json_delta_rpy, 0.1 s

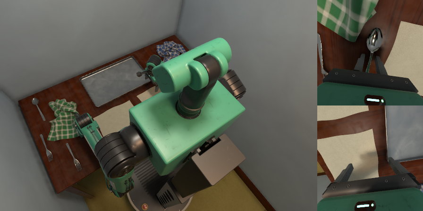R 500 -197 912, 0 0 -100, 100 0 0, 110. L 417 286 817, 0 0 -100, 1 -100 0, 33. Base. Camera -109 282 1996, 36 -34 -87, -57 -82 9

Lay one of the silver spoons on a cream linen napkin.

{"left": {"position": {"x": 0.0, "y": 0.0, "z": -1.4}}}
